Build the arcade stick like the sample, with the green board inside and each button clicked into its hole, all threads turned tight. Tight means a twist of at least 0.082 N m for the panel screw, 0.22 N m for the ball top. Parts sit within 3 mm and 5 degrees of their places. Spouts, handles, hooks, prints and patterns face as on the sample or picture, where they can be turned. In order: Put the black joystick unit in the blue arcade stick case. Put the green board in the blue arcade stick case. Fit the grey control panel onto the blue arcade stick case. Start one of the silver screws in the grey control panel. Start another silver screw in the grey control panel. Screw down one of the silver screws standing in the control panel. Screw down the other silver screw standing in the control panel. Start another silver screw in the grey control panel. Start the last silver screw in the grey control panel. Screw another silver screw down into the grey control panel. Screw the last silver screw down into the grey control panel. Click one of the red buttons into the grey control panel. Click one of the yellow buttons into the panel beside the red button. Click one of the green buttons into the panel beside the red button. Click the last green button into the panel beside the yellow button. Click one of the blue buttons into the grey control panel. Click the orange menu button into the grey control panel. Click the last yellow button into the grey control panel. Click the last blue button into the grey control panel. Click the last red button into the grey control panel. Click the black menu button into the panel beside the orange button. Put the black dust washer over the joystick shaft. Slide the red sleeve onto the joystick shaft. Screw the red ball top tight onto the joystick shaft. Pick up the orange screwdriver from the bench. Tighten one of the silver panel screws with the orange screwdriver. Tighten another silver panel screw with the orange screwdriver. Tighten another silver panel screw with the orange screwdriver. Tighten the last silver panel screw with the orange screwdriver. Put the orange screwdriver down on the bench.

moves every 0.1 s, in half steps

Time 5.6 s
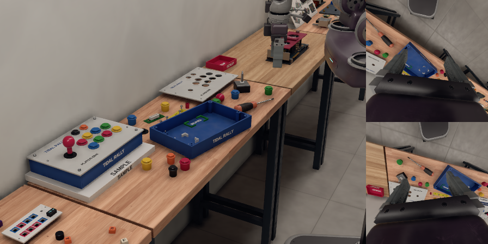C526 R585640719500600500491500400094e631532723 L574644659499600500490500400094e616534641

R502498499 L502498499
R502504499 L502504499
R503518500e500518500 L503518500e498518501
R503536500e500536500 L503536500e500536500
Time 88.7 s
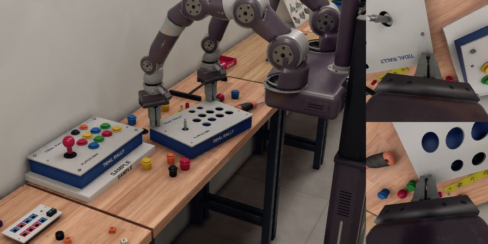C526 R525703717501600500415501448008e557586711 L473705665500600500404500471008e512593647

R503500500501614502500 L503498500500612500500
R503500500502614499500 L502498499500612500500
R502500499502612499500 L502498499500612500500
R502500499500612500500 L502498499500612500500
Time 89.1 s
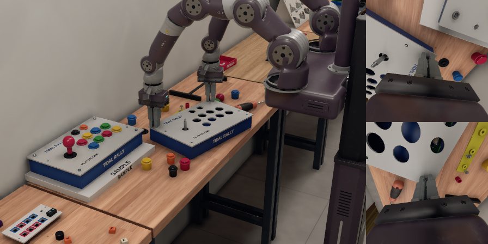C526 R525703717501600500404501527008e557586711 L473705665500600500413500550008e512593647

R502500499501612502500 L503498500500614500500
R503500500500612500500 L503498500500614500500
R503500500502612499500 L503500500501612502500
R503500500502612499500 L503500500500612500500
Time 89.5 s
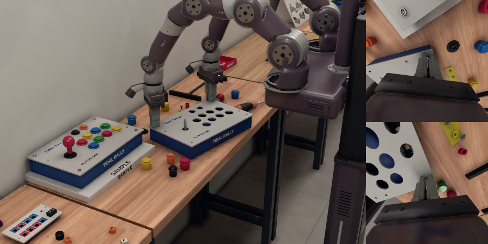C526 R525703717501600499453501589008e558586711 L473705665499600500477500597008e512593647

R503500500503606500500 L503498500500606500500
R503500500500568500500 L503498500500568500500
hold
L500498500500504500500
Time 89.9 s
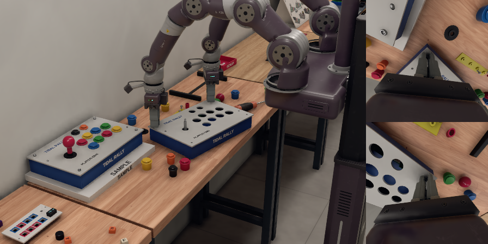C526 R525703717500600499492501600008e558586711 L473705665499600500517501599008e512592647

hold
hold
R503500500500500500514 L500498500500500500512
hold
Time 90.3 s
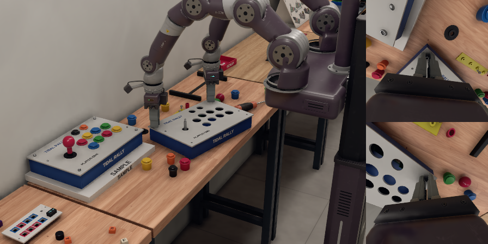C526 R525703717500600499492501600021e558586711 L473705665500600500517500599020e512593647

hold
R500498500 L503500500
L504496499
L504484499500498500500
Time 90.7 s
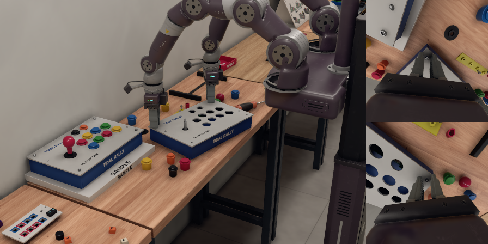C526 R525703717500600499492501600022e558586711 L473705665500600500517501599020e512593647

L503470500501492502500
L503462498501480502500
L505460496500470500500
L504462495499464498500
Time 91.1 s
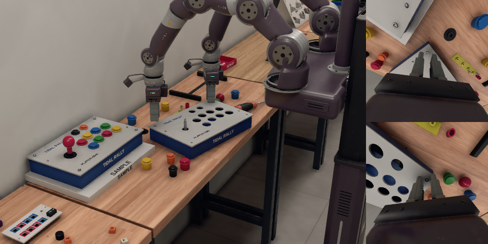C526 R525703717500600499492501600022e557586711 L473697665499600500501500600020e514587645

R503496500 L504464492499462498500
R502482499500498500500 L505464489500462500500
R497468500500494500500 L508462487500464500500
R477462499501482502500 L509464486500464500500
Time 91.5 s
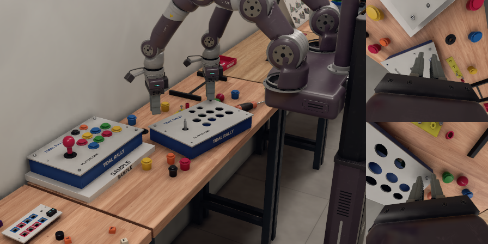C526 R524699717500600499488501599022e559584711 L474690662499600500474500596020e516581643

R456466497500472500500 L508466484500462500500
R436484497500468500500 L508466484500462500500
R430504496500466500500 L508466484500464500500
R430516496498466501500 L507468482499464498500
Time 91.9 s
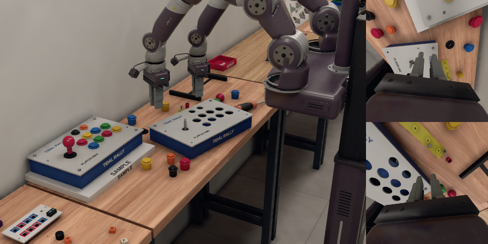C526 R510697716501600500465501594022e555587710 L475683659499600500448499586020e520575640

R432522498500466503500 L510468480499464498500
R436532497500466503500 L510468480500464500500
R443538497501466502500 L513468481500464500500
R459544498501470502500 L512470479500462500500
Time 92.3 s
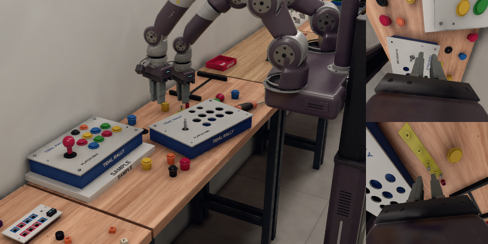C526 R497704716501600500443501582022e549600709 L477677655499600500427499569020e523570637

R474542499500476503500 L510470480499464498500
R490528500500486503500 L510470480499468498500
L511472482498474501500
L509482489498484501500
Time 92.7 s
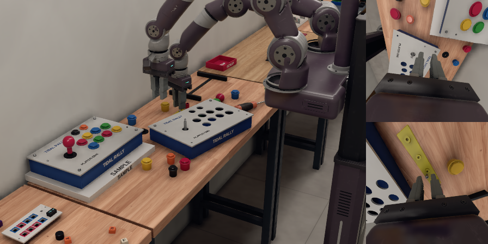C526 R494709716500600500436500577022e546607709 L479671651499600500414499551020e526565634

hold
L502498499
hold
hold
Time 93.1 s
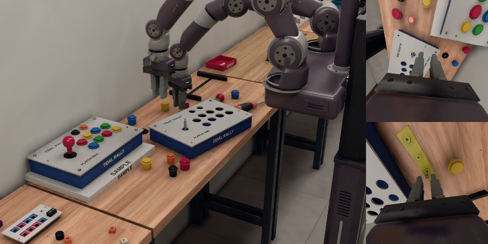C526 R494709716500600500436500577022e547607709 L478671650499600500413500550020e527565634

hold
hold
hold
hold
R503504500
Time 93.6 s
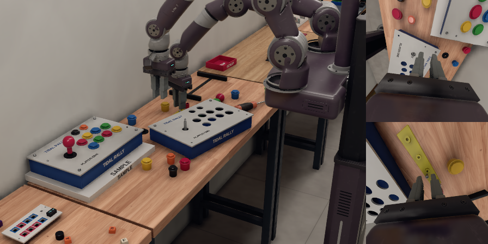C526 R494709716500600500436500577022e547607709 L479671650499600500413500550020e527565634

R503510500
R503514500
R503516500
R502514499
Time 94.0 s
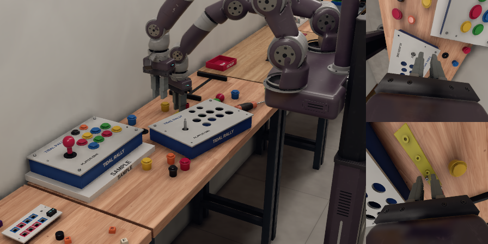C526 R494712716500600500436500577022e546610709 L479671650499600500413500550020e527565634

R502510499
hold
hold
hold
R503498500500498500478
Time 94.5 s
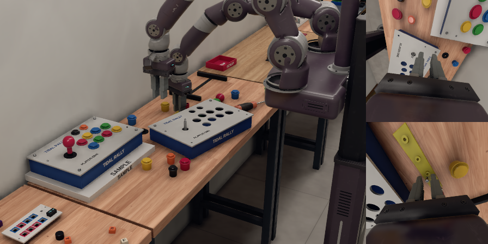C526 R494713716500600500436500577022e546611709 L479671650499600500413500550020e527565634

hold
hold
hold
R506488501501498502500
